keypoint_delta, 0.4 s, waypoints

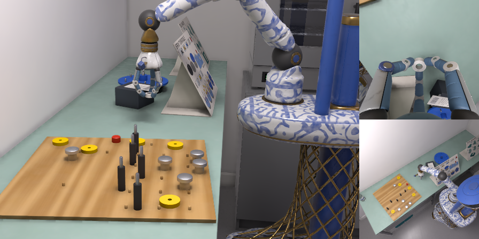R -98 408 1514, 0 100 -1, -73 1 68, 24, tips 0 -20 146, 18 10 146, -18 10 146. Base. Camera 530, 1 32 95, 100 -2 0

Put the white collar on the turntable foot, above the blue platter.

R472485596487500509509500489t500509496i490493495m511493495
